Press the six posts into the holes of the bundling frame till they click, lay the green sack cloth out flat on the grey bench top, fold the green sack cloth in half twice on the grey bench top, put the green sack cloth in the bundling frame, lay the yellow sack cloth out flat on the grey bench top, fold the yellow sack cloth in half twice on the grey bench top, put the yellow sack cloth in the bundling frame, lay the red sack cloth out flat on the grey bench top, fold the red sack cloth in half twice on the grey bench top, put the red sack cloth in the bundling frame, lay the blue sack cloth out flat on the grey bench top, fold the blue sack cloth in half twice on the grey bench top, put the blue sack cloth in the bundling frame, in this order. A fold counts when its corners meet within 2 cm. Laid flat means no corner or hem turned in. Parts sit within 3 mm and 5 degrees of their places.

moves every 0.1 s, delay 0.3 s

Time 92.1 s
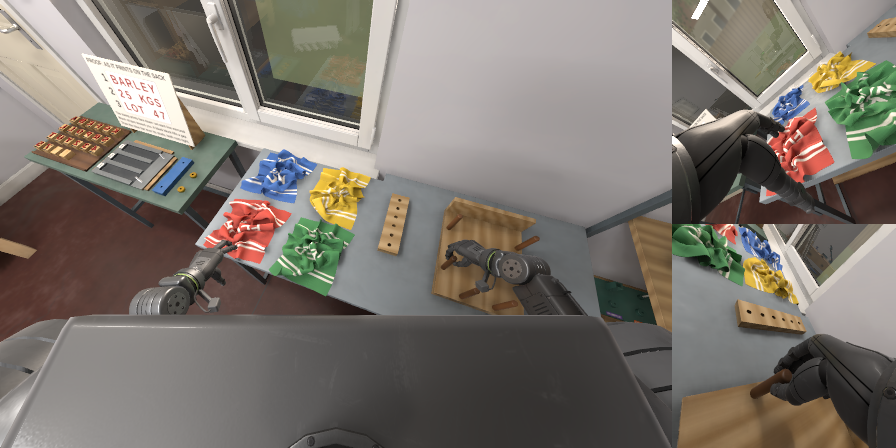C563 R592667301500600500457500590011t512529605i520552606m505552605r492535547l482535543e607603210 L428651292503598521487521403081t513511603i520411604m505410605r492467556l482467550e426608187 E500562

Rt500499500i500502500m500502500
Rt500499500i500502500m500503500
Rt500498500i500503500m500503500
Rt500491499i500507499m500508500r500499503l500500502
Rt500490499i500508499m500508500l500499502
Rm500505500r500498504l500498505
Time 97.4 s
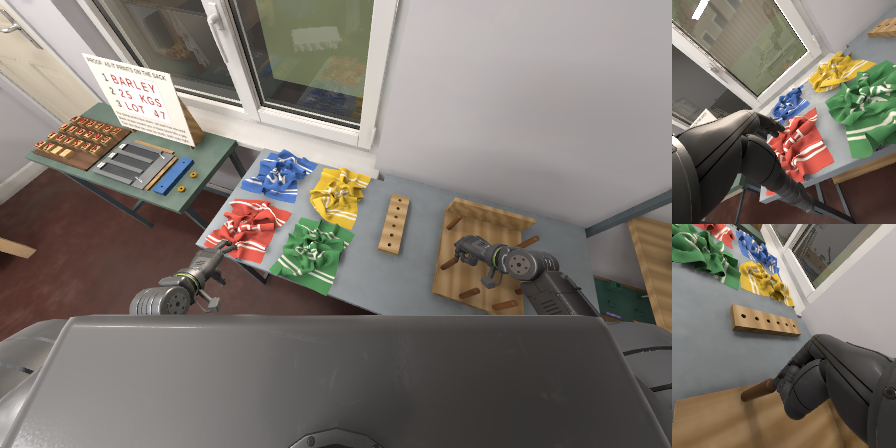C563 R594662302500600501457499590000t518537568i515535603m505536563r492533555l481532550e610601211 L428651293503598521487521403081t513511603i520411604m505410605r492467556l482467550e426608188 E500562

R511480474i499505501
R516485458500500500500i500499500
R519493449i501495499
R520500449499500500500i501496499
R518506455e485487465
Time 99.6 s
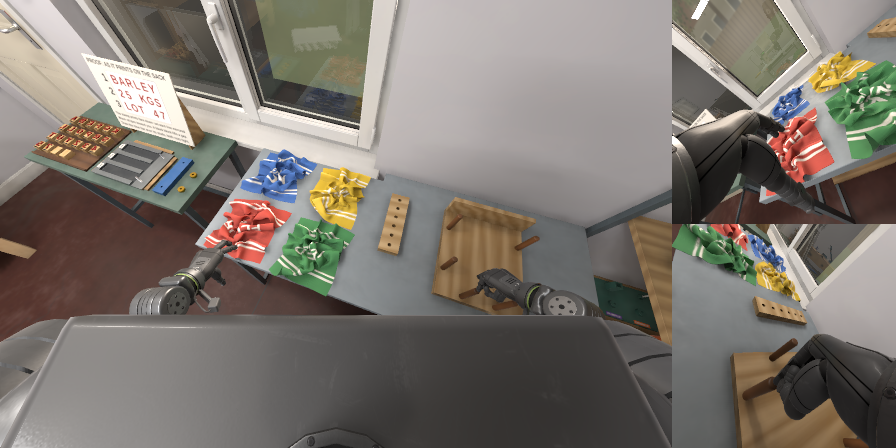C563 R604660278500600499457501590000t518537567i515539604m505536563r492533555l481532550e603591189 L428651292503598521487521403081t513511603i520411604m505410605r492467556l482467550e425608187 E500562

R548504481e498505503
R537509486
R522515492
R509518497
R502519499
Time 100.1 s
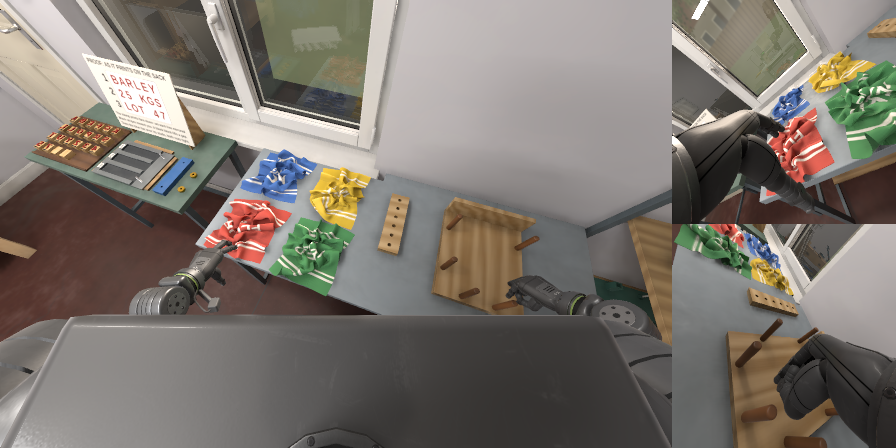C563 R622657271499600500458500591000t518537567i514540605m505536563r492533555l481532550e601594189 L428651292503598521487521403081t513511603i520411604m505410605r492467556l482467550e426608188 E500562

R499515500
R499511499i500502501
Ri500502501
Ri499506502
hold
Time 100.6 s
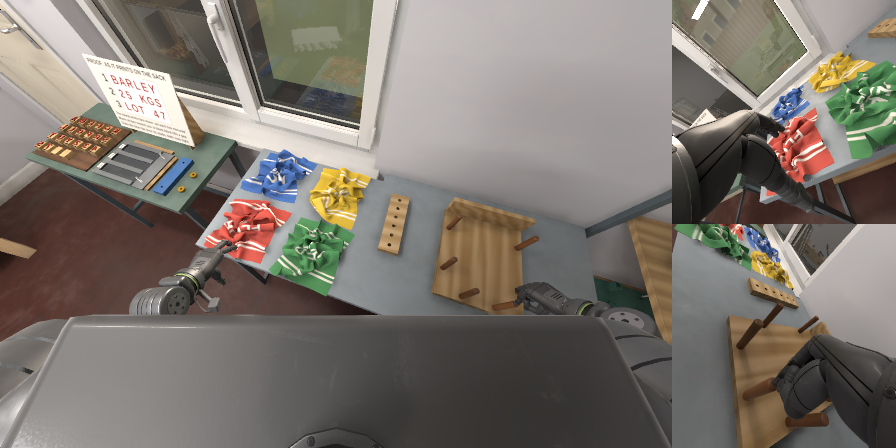C563 R627662270500600500458500591000t518537567i515536603m505536563r492533555l481532550e602596191 L428651292503598521487521403081t513511603i520411604m505410605r492467556l482467550e426608188 E500562

Ri499508503
R500508498i499508503
R500499499
R502489501
R511483507499504500500i498508502
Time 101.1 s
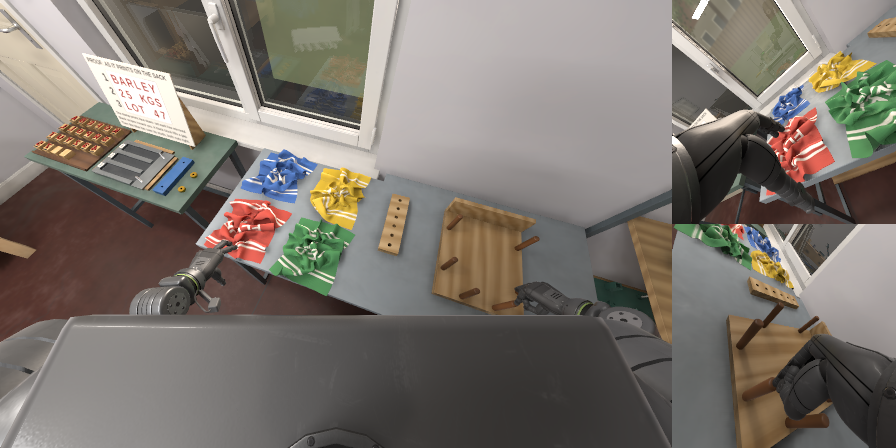C563 R627662270500600500458500591000t518536568i515536603m505536563r492533555l481532550e602596192 L429652293503598521487521403081t513511603i520411604m505410605r492467556l482467550e427608188 E500562

R524480514500508499500i499502501
R538486521500513499500i500498499
R547494525500516499500
R548500525500516500500i501497499
R542505521500514500500
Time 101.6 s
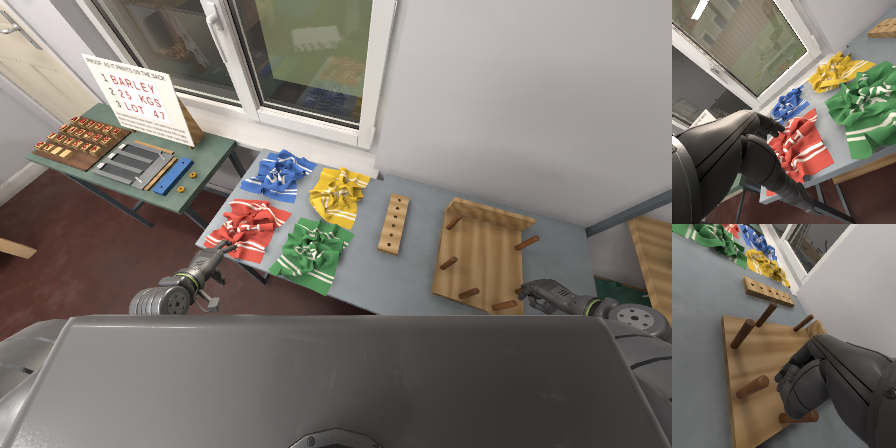C563 R629658271500600499461501592000t518537567i514544606m505536563r492533555l481532550e603594192 L428651292503598521487521403081t513511603i520411604m505410605r492467556l482467550e425608188 E500562

R528511514500509499500i500499500
R514517507
R505519503
R501518501
R499512500i500499500
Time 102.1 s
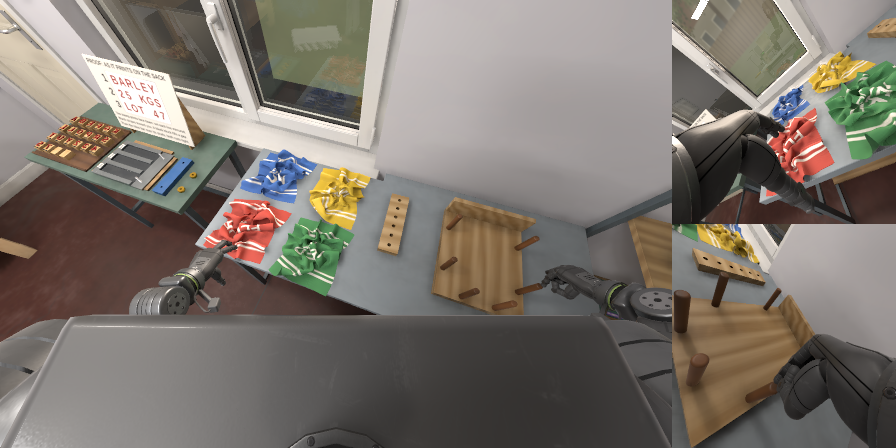C563 R648659281499600499481501598000t518537567i515541605m505536563r492533555l481532550e610596204 L428651292503598521487521403081t513511603i520411604m505410605r492467556l482467550e425608187 E500562

R499511499
hold
Ri499507503
Ri498509503
Ri498510503
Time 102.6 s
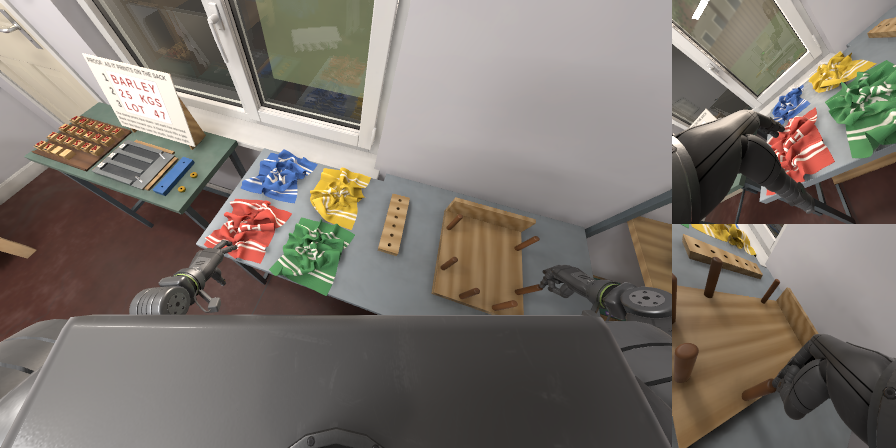C563 R649663282501600500482500598000t518537568i515534602m505536563r492533555l481532550e610598207 L428652292503598521487521403081t513511603i520411604m505410605r492467556l482467550e426608188 E500562

R499503498
R499493499i498511504
R503485508i498511504
R508480524i498509503
R513483541i500498499
R517490553500501501500i501494498
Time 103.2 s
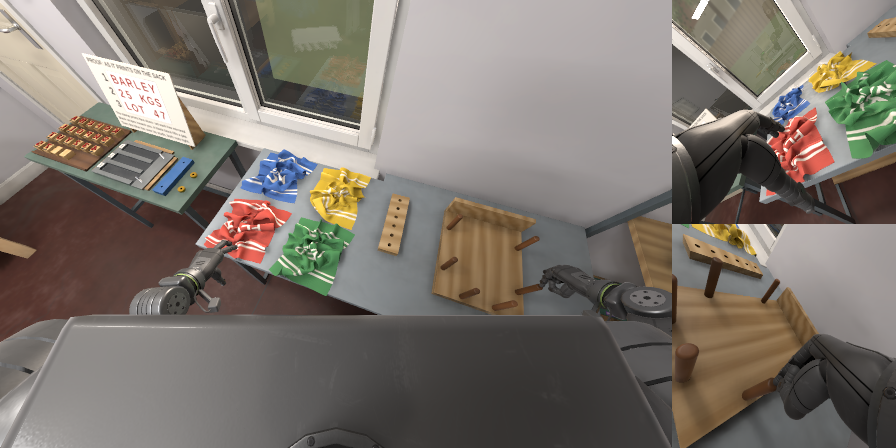C563 R649661281500600499482501598000t518537567i514543605m505536563r492533555l481532550e610597206 L428651292503598521487521403081t513511603i520411604m505410605r492467556l482467550e426608188 E500562

R521496559
R523499561i500499500
R522500558
R520502553
R515506542
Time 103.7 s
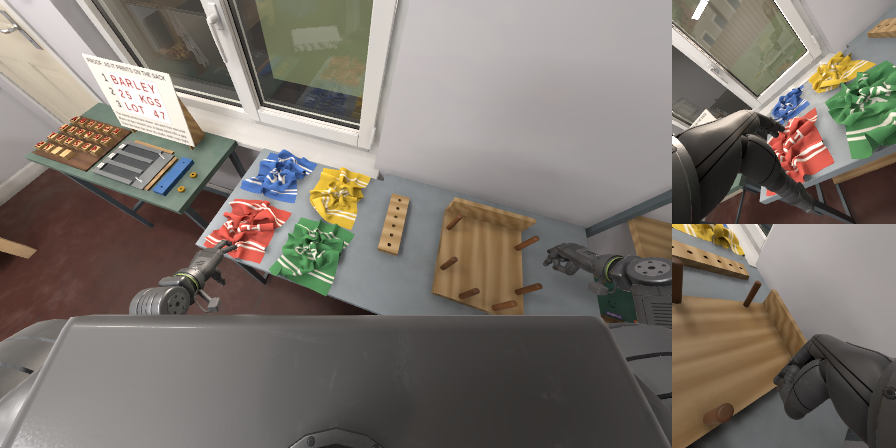C563 R655657300499600499482501598000t518537567i515539604m505536563r492533555l481532550e617595226 L428651292503598521487521403081t513511603i520411604m505410605r492467556l482467550e426608187 E500562

R509512526
R503517513
R500519504
R499516500
hold
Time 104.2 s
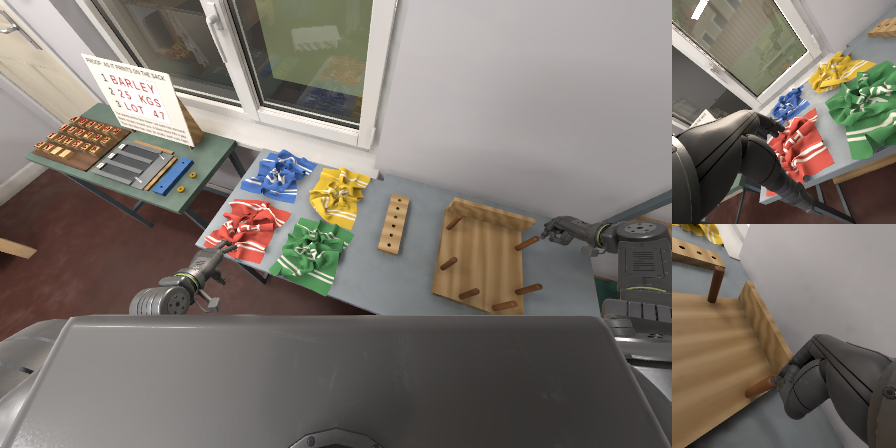C563 R662659317498600499483501598000t518537567i514540605m505536563r492533555l481532550e617594248 L428651292503598521487521403081t513511603i520411604m505410605r492467556l482467550e425608187 E500562

hold
hold
Ri499505502
hold
R499509498i499506502
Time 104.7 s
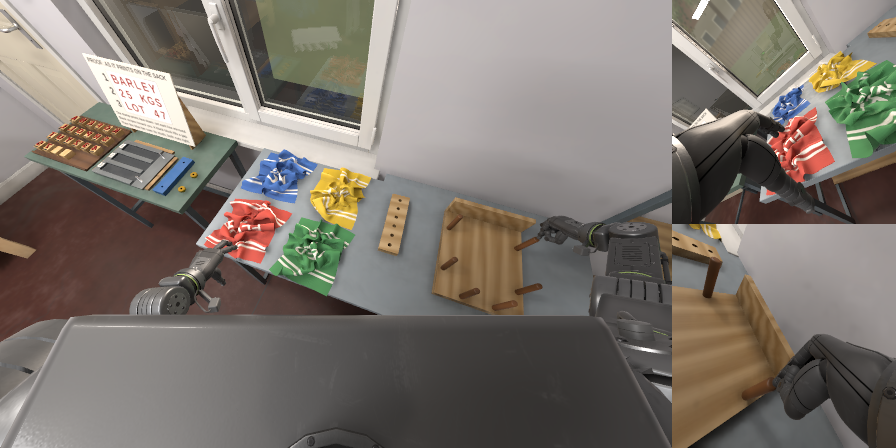C563 R664662319500600500483500599000t518537567i515536603m505536563r492533555l481532550e617593256 L429652293503598521487521403081t513511603i520411604m505410605r492467556l482467550e427608188 E500562

R499498499i499507502
R496487501
R481481507500500500500i499509503
R461480514i499504501
R441487518i500501500e500510465
R432494521i500497499
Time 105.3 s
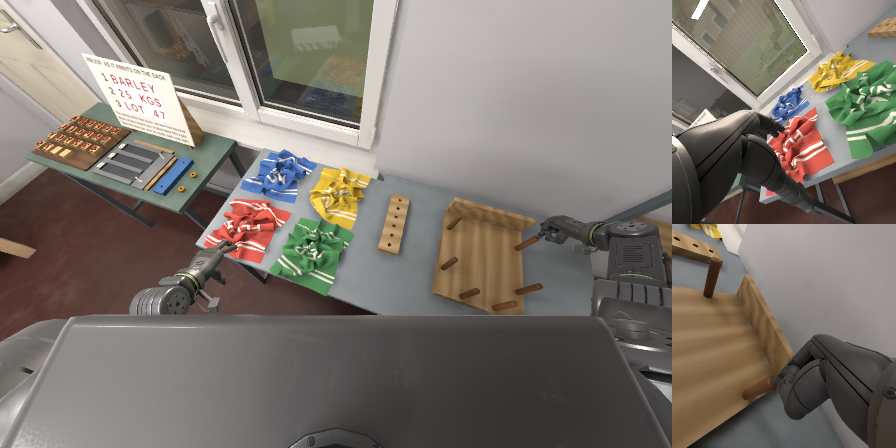C563 R662660319500600499483501598000t518537567i515539604m505536563r492533555l481532550e616594249 L428651292503598521487521403081t513511603i520411604m505410605r492467556l482467550e425608187 E500562

R429499522i500497499
R430500523501499501500
R430500523i500499500
R430500523
R432501522
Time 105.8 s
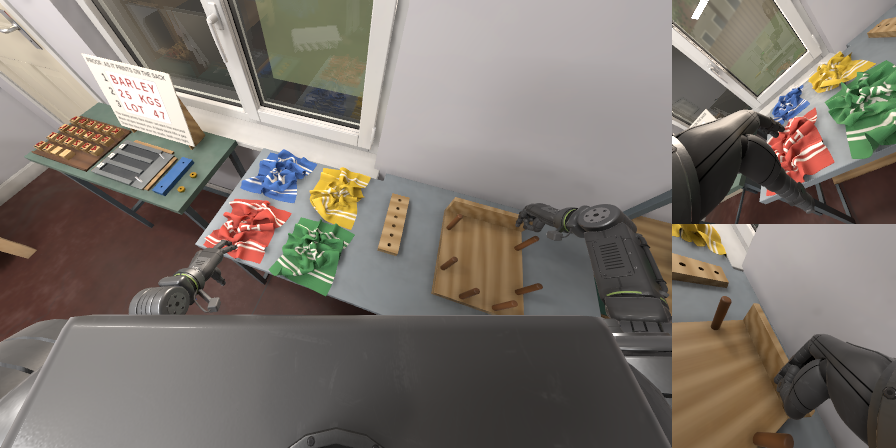C563 R639657327501600499483501599000t518537567i514540604m505536563r492533555l481532550e615598239 L428651292503598521487521403081t513511603i520411604m505410605r492467556l482467550e426608187 E500562

R438502520
R454509515
R472516509
R487520504
R495520501
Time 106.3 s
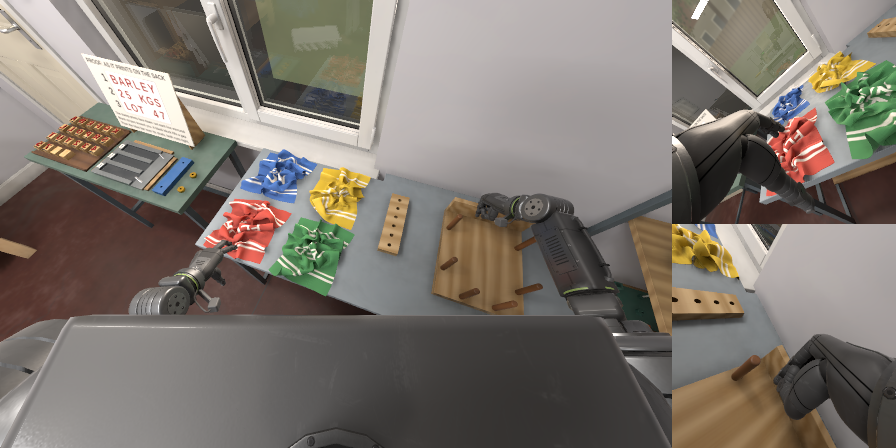C563 R612657337500600499482501598000t518537567i514540605m505536563r492533555l481532550e609605242 L428651292503598521487521403081t513511603i520411604m505410605r492467556l482467550e426608187 E500562

R499514499
hold
hold
Ri499505502
hold
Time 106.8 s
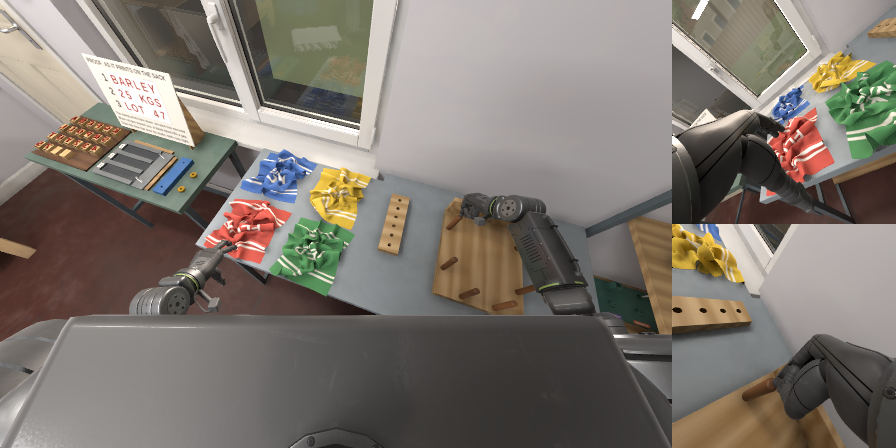C563 R607662339500600500482500598000t518537567i515536603m505536563r492533555l481532550e607607244 L428651292503598521487521403081t513511603i520411604m505410605r492467556l482467550e426608188 E500562

Ri499506502
R500504497i499507502
R500493498i498509503
R500482500i498509503
R499472502
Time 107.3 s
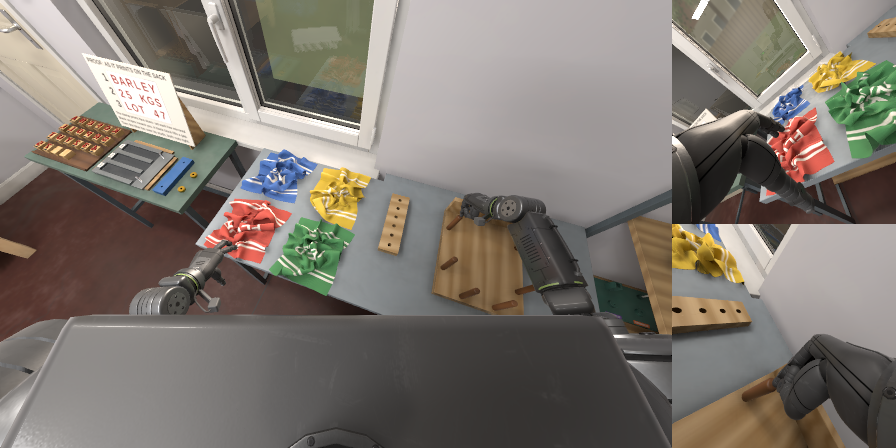C563 R607662339500600500482500598000t518537568i515536603m505536563r492533555l481532550e607607244 L428651293503598521487521403081t513511603i520411604m505410605r492467556l482467550e426608188 E500562

R499473501i500499500
R499482499i501496499
hold
R500497499
hold
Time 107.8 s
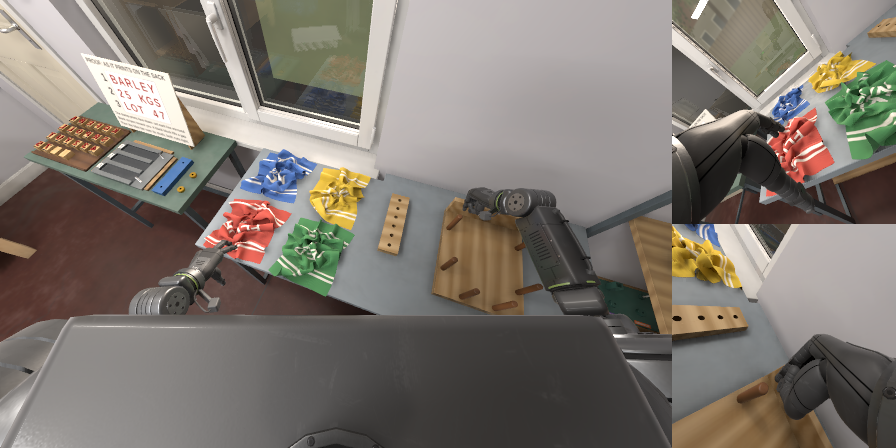C563 R607654339500600500482500598000t518537567i514542605m505536563r492533555l481532550e609604243 L428651292503598521487521403081t513511603i520411604m505410605r492467556l482467550e426608187 E500562

hold
hold
Rt500500507i499507502m500500503
Rt498493525i500523504m499504519
Rt496473536i502534503m499524537
Rt496457528i503536499m500544537
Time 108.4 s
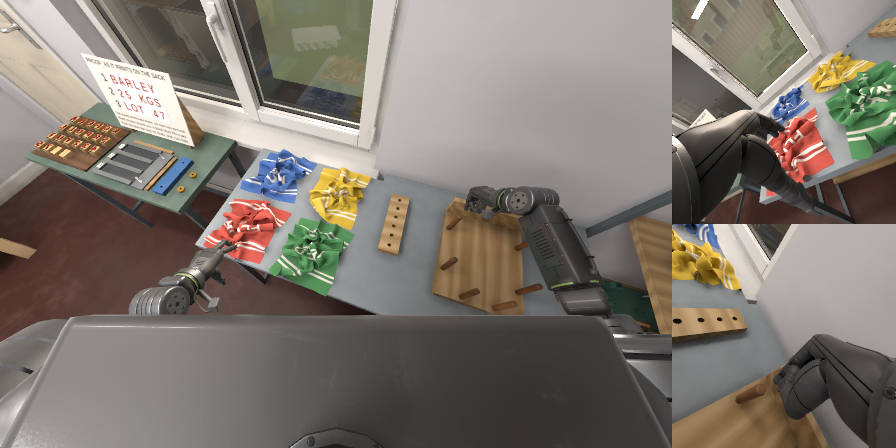C563 R607654339500600500482500598000t518537568i515541605m505536563r492533555l481532550e610604243 L428651292503598521487521403081t513511603i520411604m505410605r492467556l482467550e426608187 E500562

Rt497461512i505523497m501544522l501501500
Rt499476500i504517496m501532506
Rt499489498m501515500
hold
hold
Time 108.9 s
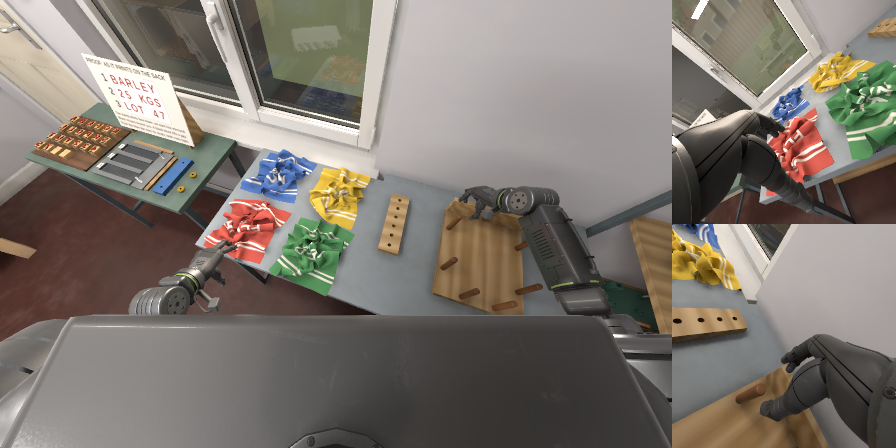C563 R607654339500600500482500598071t513496605i518581607m505579606r492533555l482533550e610604243 L428651292503598521487521403081t513511603i520411604m505410605r492467556l482467550e426608187 E500562

R493500500500496500500m500501500
R485501501500491500500
R476501503500485500500
R470501504500481500500
R466502504500479500500
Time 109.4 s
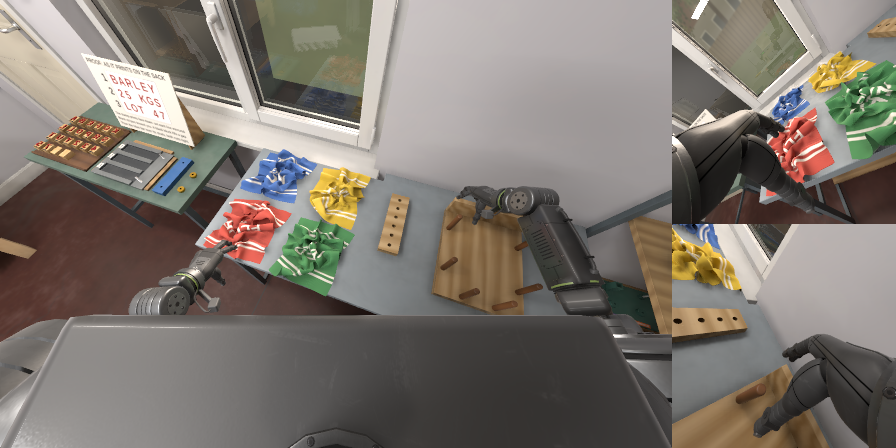C563 R606654339500600499480501598081t512489603i520587605m506589605r492533555l482533550e609604243 L428651292503598521487521403081t513511603i520411604m505410605r492467556l482467550e426608187 E500562

R464502504500478500500
R463503504500477500500
R463502504500476501500
R463502504501476501500
R463502504501476501500
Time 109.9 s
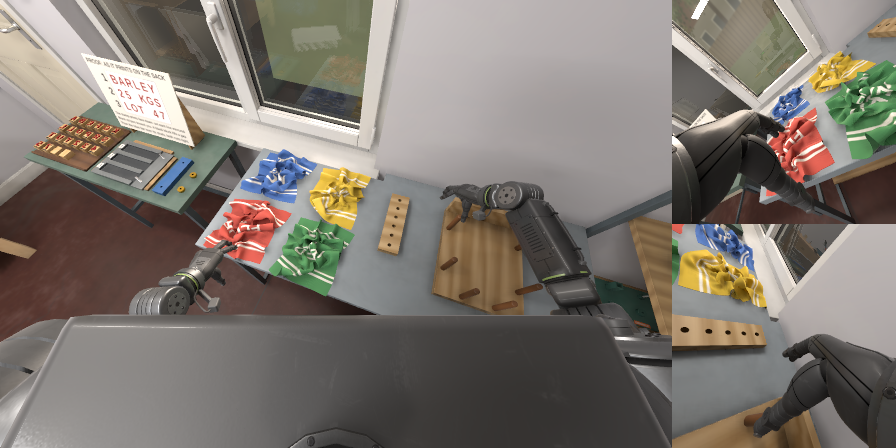C563 R593655341501600499454501589081t512489603i520587605m505590605r492533555l482533550e608605249 L428651292503598521487521403081t513511603i520411604m505410605r492467556l482467550e426608187 E500562

R463502504500477500500
R463502504500477500500
R463502504500477500500
R463502504500477500500
R464502504500477500500
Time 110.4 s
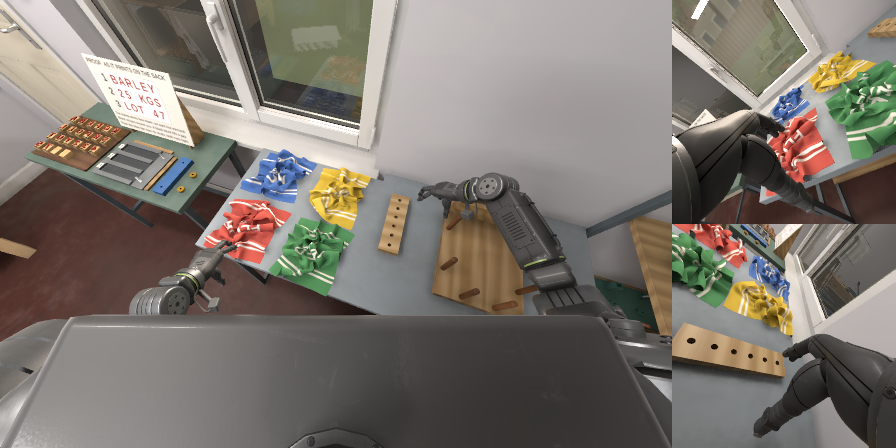C563 R579656343500600500429500570081t512489603i520587605m505590605r492533555l482533550e604606255 L428651292503598521487521403081t513511603i520411604m505410605r492467556l482467550e426608187 E500562

R466501503500478501500
R471501503500482501500
R477500502500486500500
R486500501500492500500
hold
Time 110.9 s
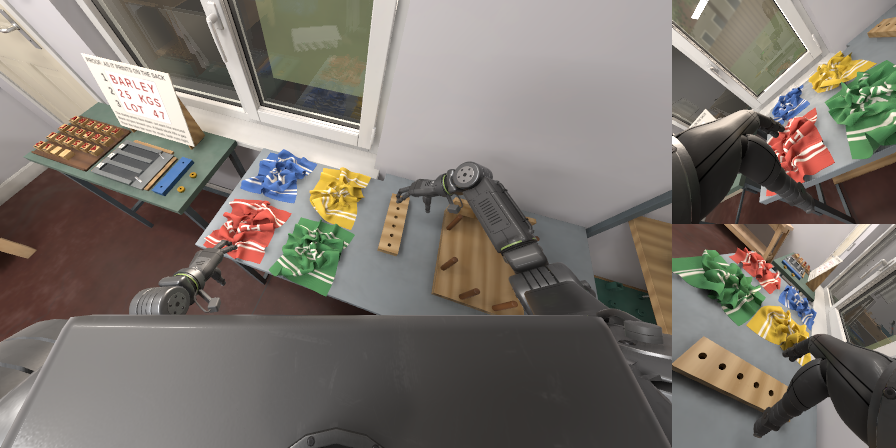C563 R563657345500600500408500540081t512489603i520587605m505590605r492533555l482533550e596607266 L428651292503598521487521403081t513511603i520411604m505410605r492467556l482467550e426608187 E500562

hold
hold
hold
hold
hold
R501500499
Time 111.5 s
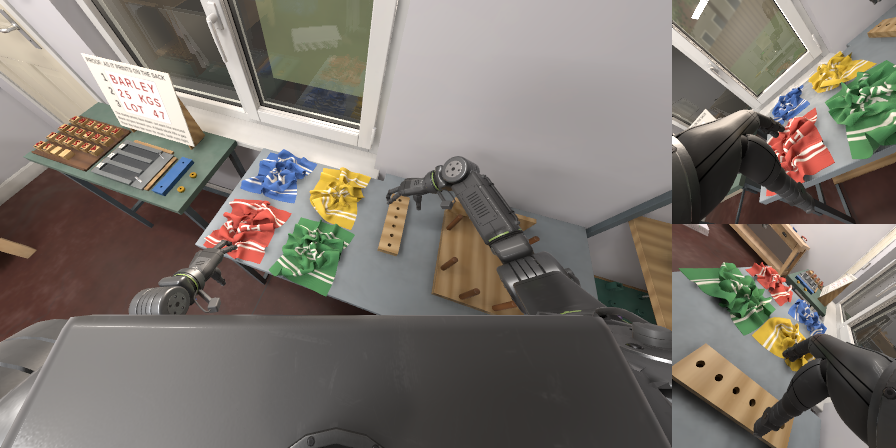C563 R558658345500600500405500531081t512489603i520587605m505590605r492533555l482533550e594607269 L428651292503598521487521403081t513511603i520411604m505410605r492467556l482467550e426608187 E500562

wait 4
R500509498
R500520498
R499531498
R499537499501500500500
R499541499
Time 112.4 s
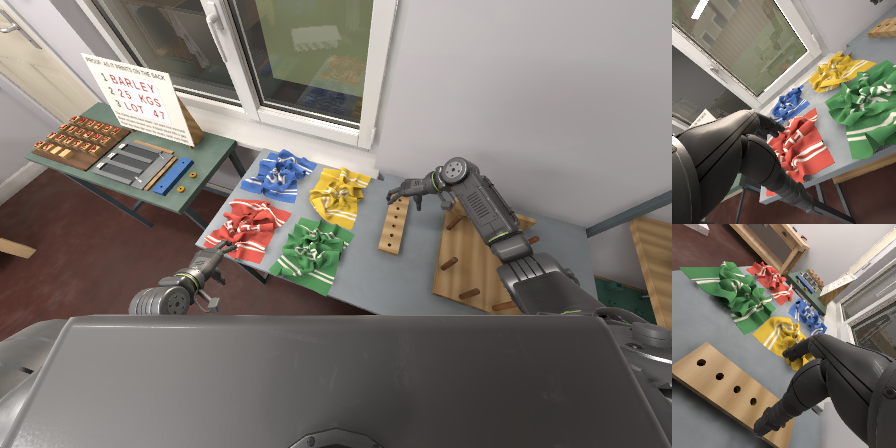C563 R558660345500600500405500531081t512489603i520587605m505590605r492533555l482533550e593607269 L428651292503598521487521403081t513511603i520411604m505410605r492467556l482467550e426608187 E500562

R499542499
R500542499
R500540499
R500535499
R500529499
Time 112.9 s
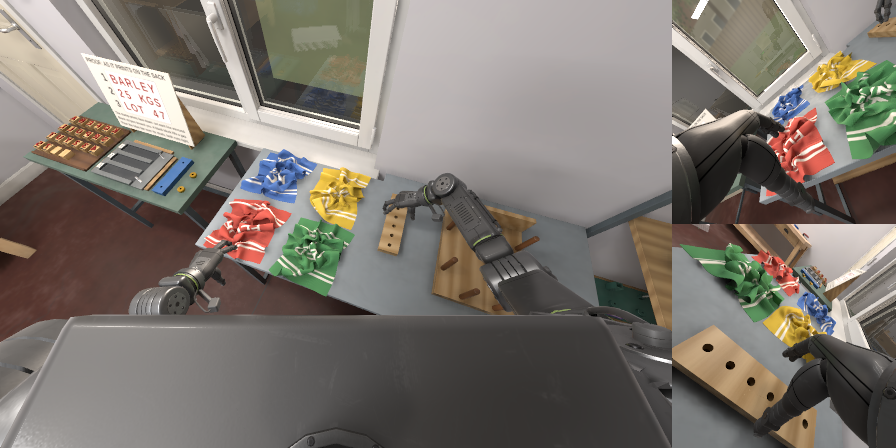C563 R558677345500600500405500531081t512489603i520587605m505590605r492533555l482533550e586610271 L428651292503598521487521403081t513511603i520411604m505410605r492467556l482467550e426608187 E500562

R500518499
hold
hold
R500500499
hold
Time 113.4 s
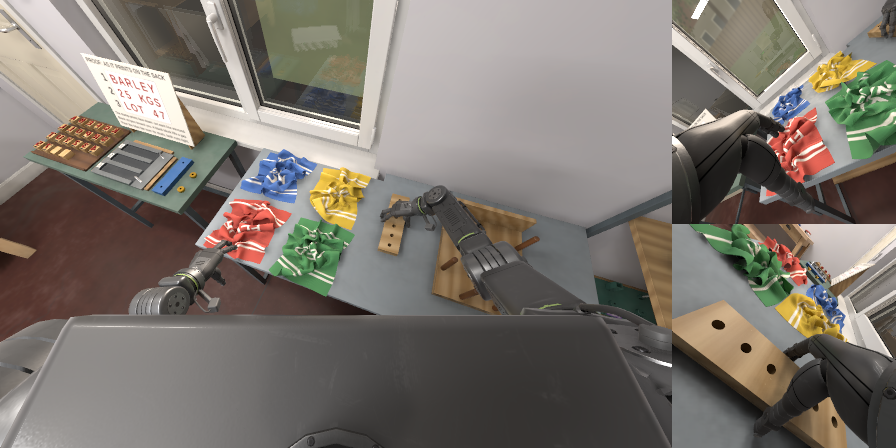C563 R558688345500600500405500531081t512489603i520587605m505590605r492533555l482533550e580610275 L428651292503598521487521403081t513511603i520411604m505410605r492467556l482467550e426608187 E500562

hold
Rt500505501i500496500m500495500
Ri500496500
Rt500507501i500501500m500495500
Rt500507501m500495500
Rt500506500m500495500
Rt500505500m500495500
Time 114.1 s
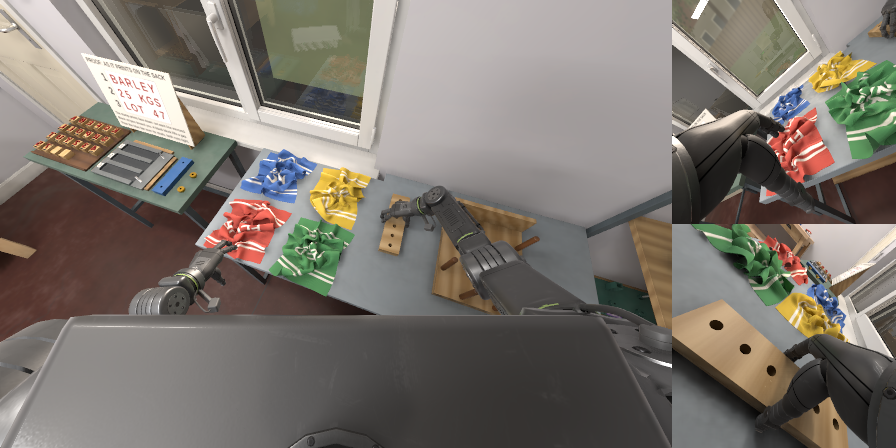C563 R558689345500600500405500531078t513494604i519582606m505585605r492533555l482533550e579610276 L428651292503598521487521403081t513511603i520411604m505410605r492467556l482467550e426608187 E500562

Rt500499500m500495500
Rm500495500
Rt500505501i500499500m500499500
Rt500514501i500496501m500496500r500501498l500500499
Rt501521500i500493502m500493500r500500497l500500498
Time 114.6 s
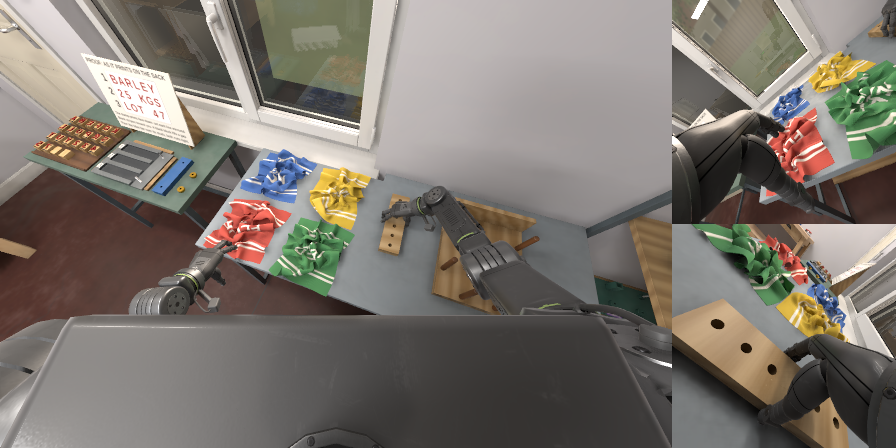C563 R558689345500600500405500531073t513497604i520586605m505578605r492533555l482533550e579610276 L428651292503598521487521403081t513511603i520411604m505410605r492467556l482467550e426608187 E500562

Rt501522499i500494501m500491499
Rm500490499r500500498l501500498
Rt500519500r500500498l501500498
R500492500m500488499r500500498
R500480499r500500498l500500498
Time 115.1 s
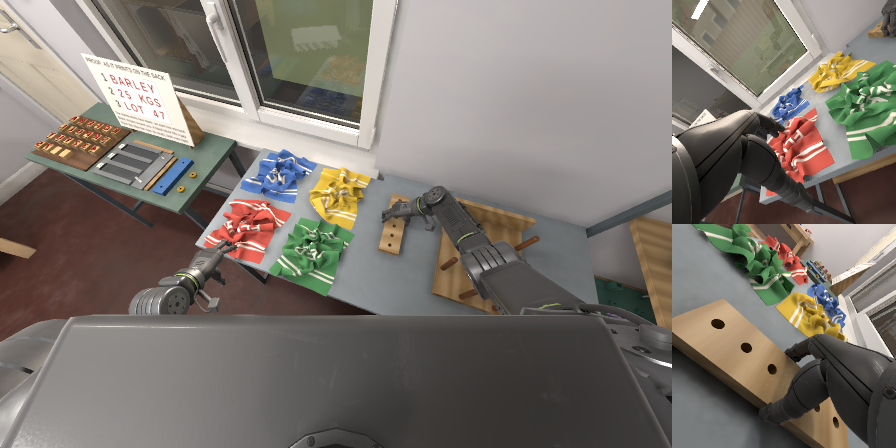C563 R558689345500600500405500531067t513501605i520582606m505579605r492534553l482533548e579610276 L428651292503598521487521403081t513511603i520411604m505410605r492467556l482467550e426608187 E500562

R500463499
R499447499r500500498l500500498e531495483
R501436497
R503430495
R509437488500501500500m499488499r500501499l500501499
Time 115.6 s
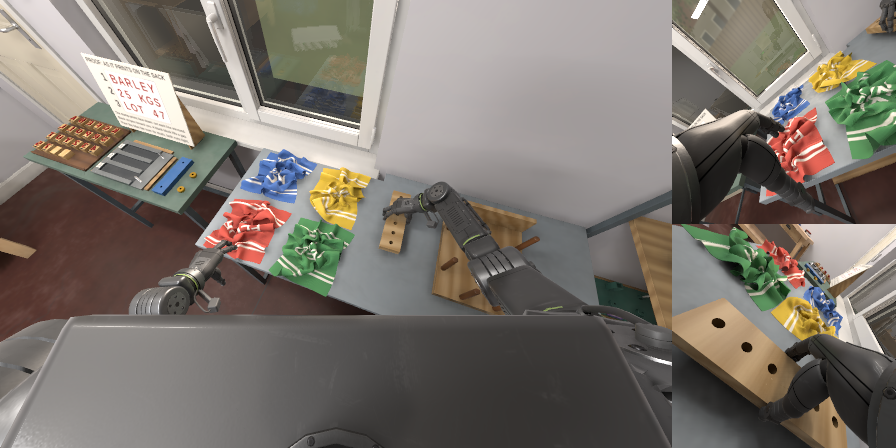C563 R558679345500600501405500531066t513502605i520581606m506579605r492534550l482533545e586610271 L428651292503598521487521403081t513511603i520411604m505410605r492467556l482467550e426608187 E500562

R517452480500505500500
R526471471499511501500
R534485463499516501500
R541494456499520501500i500497501r499501499l500501499
R546498451500522501500
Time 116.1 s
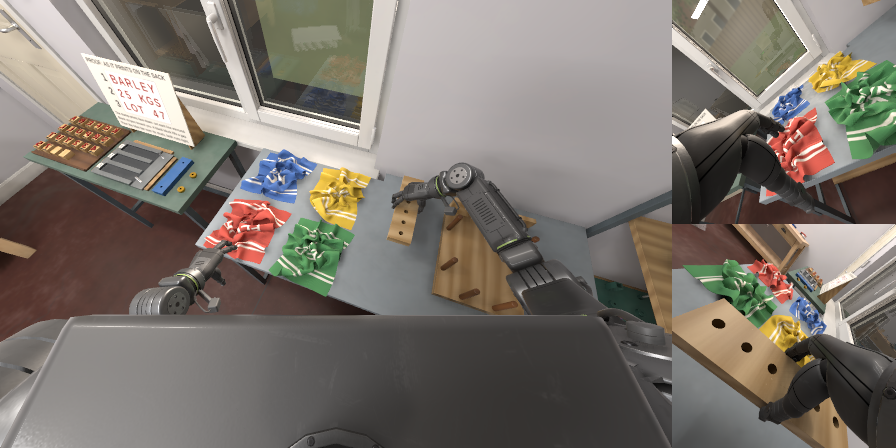C563 R563656340501600501407501536066t513502605i519581606m505579605r492534548l482534544e601606261 L428651292503598521487521403081t513511603i520411604m505410605r492467556l482467550e426608187 E500562

R548499448500522501500
R549499447500522500500
R549498447499521500500
R548498448499521500500e519467440
R548499448499521500500e510471441
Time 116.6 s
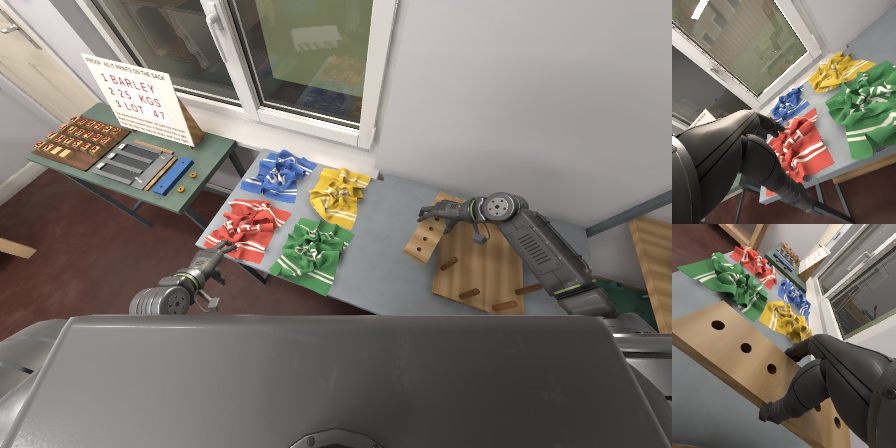C563 R580655322500600501420499560067t513502605i520583606m505579605r491535547l482535543e613601241 L428651292503598521487521403081t513511603i520411604m505410605r492467556l482467550e425608187 E500562

R548500448499521499500e500478440
R549500447499522499500e492482441
R550499447499522499500
R551499447499522499500e475496444
R552500447500522499500e463510447
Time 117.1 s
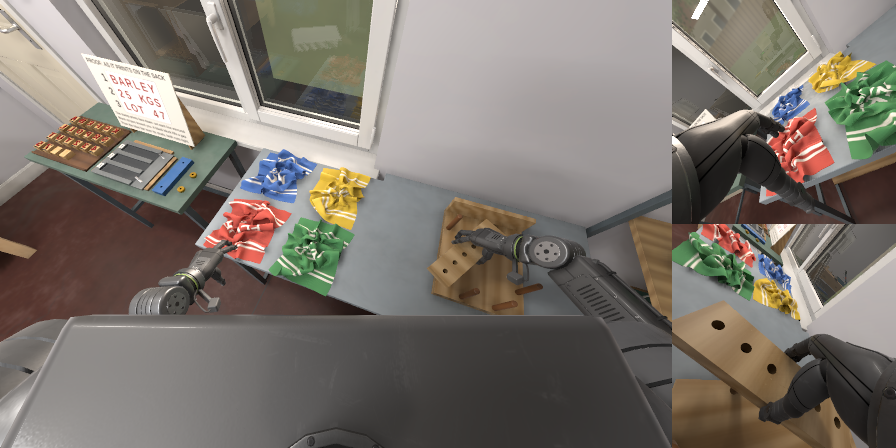C563 R600655301499600501443499582067t513502605i520583606m505579605r491535547l482535543e620588216 L428651292503598521487521403081t513511603i520411604m505410605r492467556l482467550e425608187 E500562

R551500446500522499500e452522453
R550501445499522499500e447529463
R549501445499522500500e453525472
R549502446499523500500e460521481
R548502446499523500500e468516487
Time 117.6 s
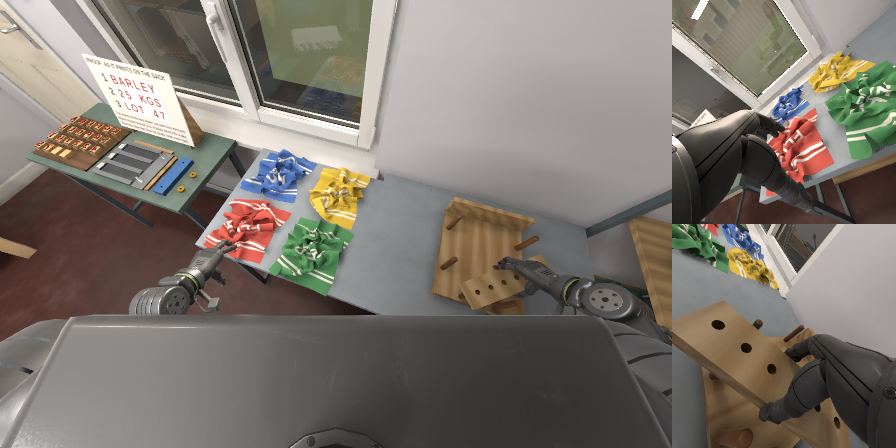C563 R624654277500600501474499597067t513502605i520583606m505579605r491535547l482535543e604591190 L428651292503598521487521403081t513511603i520411604m505410605r492467556l482467550e425608188 E500562

R548502446499522500500
R548502447499522500500
R548502447499522500500
R544503452499522500500
R536504459499521500500
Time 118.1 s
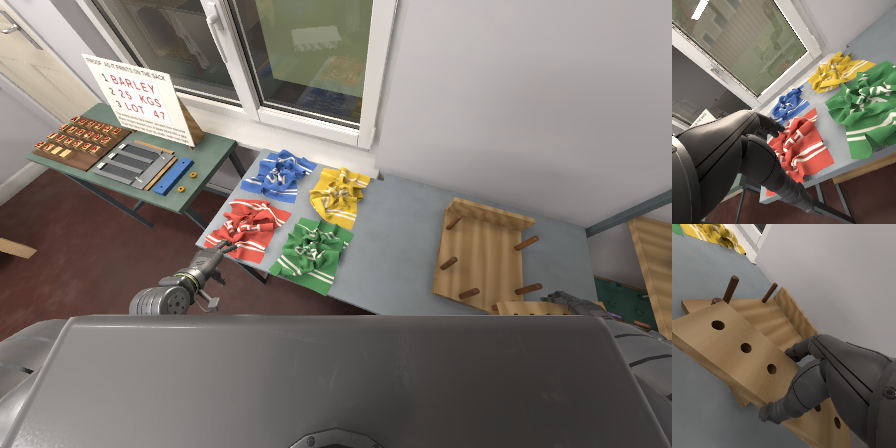C563 R645654255500600501506499600067t513502605i520583606m505579605r491535547l482535543e592596183 L428651292503598521487521403081t513511603i520411604m505410605r492467556l482467550e426608188 E500562

R528516468500517500500
R522535474500511500500
R515553482
R507564490
R501564497
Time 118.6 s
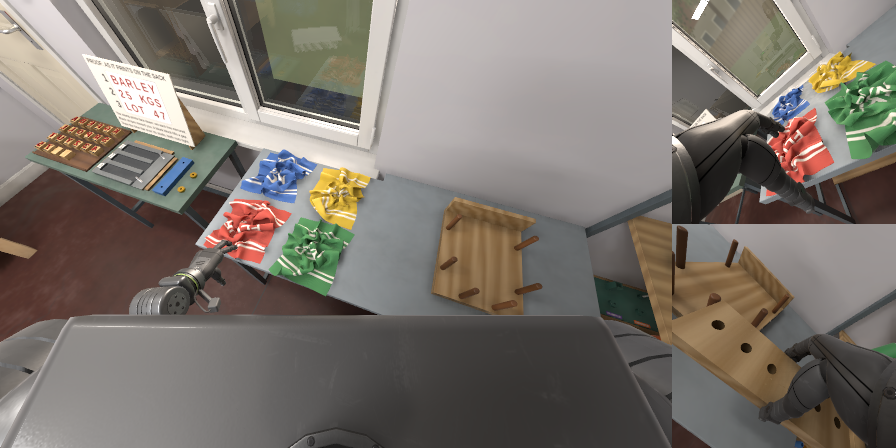C563 R661659239500600501532499595067t513502605i520583606m505579605r491535547l482535543e591597184 L428651293503598521487521403081t513511603i520411604m505410605r492467556l482467550e426608188 E500562

R497557501
R496545502t499518499i500495501m501489499r500501499
R496534502
R497522501
hold
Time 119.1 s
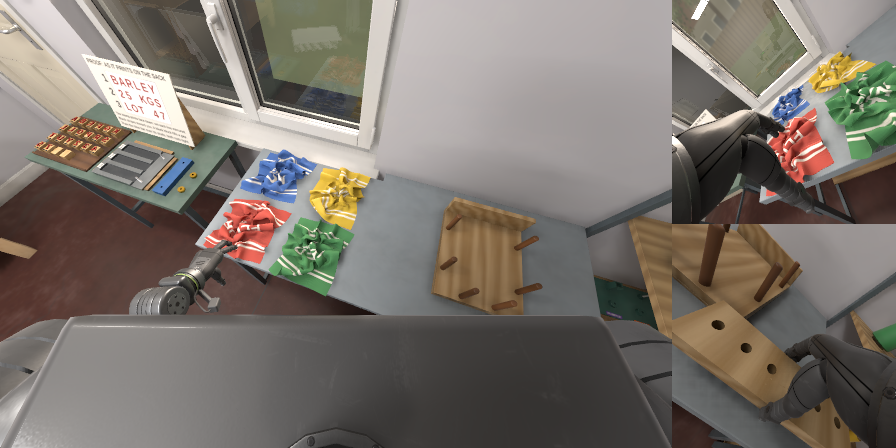C563 R663683236500600501534499594067t513502605i520583606m505579605r491535547l482535543e593606197 L428651292503598521487521403081t513511603i520411604m505410605r492467556l482467550e425608188 E500562

hold
hold
hold
Rt501518500i499496501m500488500
hold
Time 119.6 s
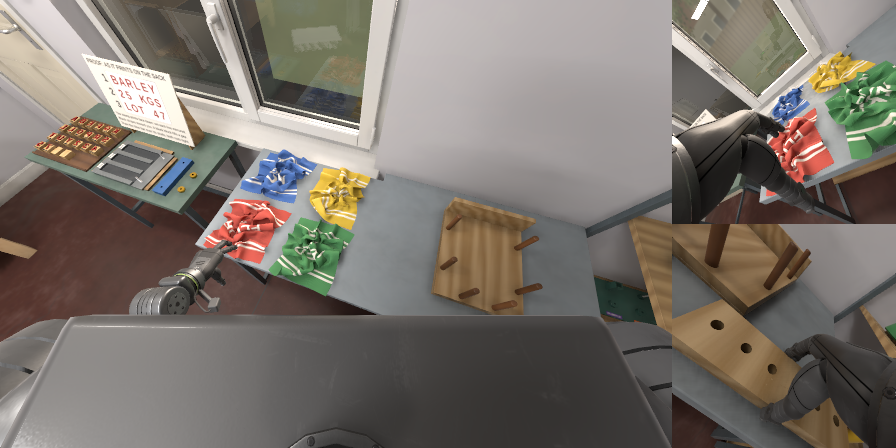C563 R662689236500600501533499594067t512502604i520582606m506579605r491536547l482535543e594608201 L428651292503598521487521403081t513511603i520411604m505410605r492467556l482467550e425608188 E500562

R499499501
R499499502
hold
hold
Rt502518500m499489499
hold
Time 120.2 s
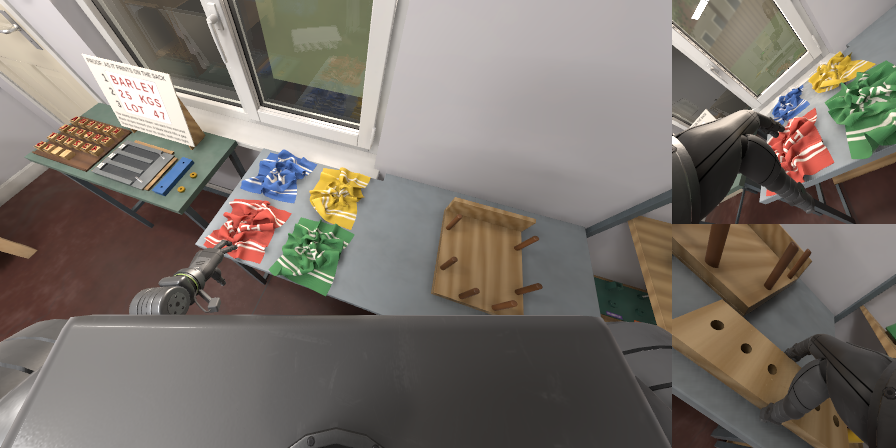C563 R662689236500600501533499594067t512501605i519583606m506579606r491536547l482535543e594608201 L428651292503598521487521403081t513511603i520411604m505410605r492467556l482467550e426608188 E500562

hold
R499499500t501509501i500498501m500494500
Rt499500500i501500500m501500500
Rt500499500i500501500m500501500
Rt500499500m500502500
Rt500499500i500501500m500503500
Rt500498500m500503500
Rt501491499i500502500m500508500r500499503l500499503
Ri500503499
Ri500504499r500498506l501498505
Rm500502499r500499503l500500503
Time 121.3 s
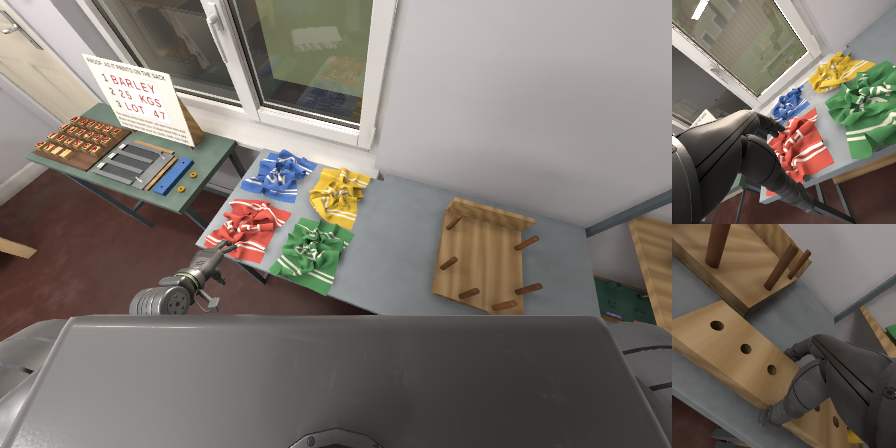C563 R662689236500600501533499594077t512495604i520585606m506584606r491536547l482535543e594608201 L428651292503598521487521403081t513511603i520411604m505410605r492467556l482467550e426608188 E500562

hold
Rr500500502l500500501
Rr500499502l500500501
Rr500500502
Rr500500502l500500501
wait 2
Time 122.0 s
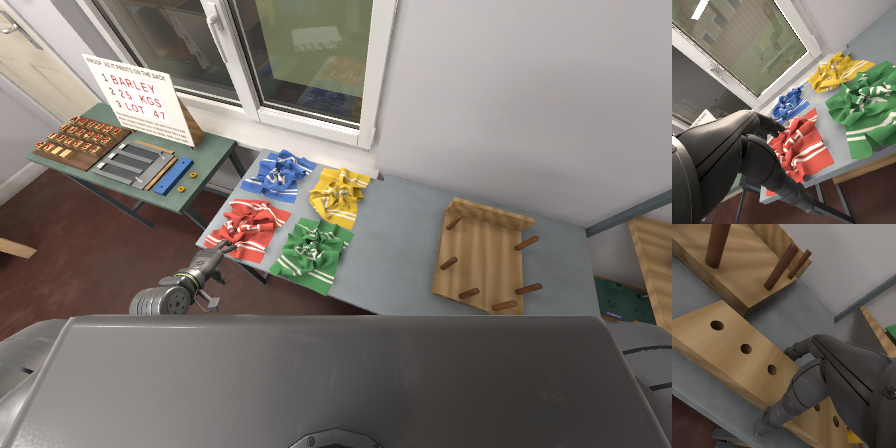C563 R662689236500600501533499594081t513489603i520588605m506589605r492534554l481534549e594608201 L428651292503598521487521403081t513511603i520411604m505410605r492467556l482467550e426608188 E500562

hold
R499493501l501499501
R499481500
R498464500
R498449499
R496438500
R493433503
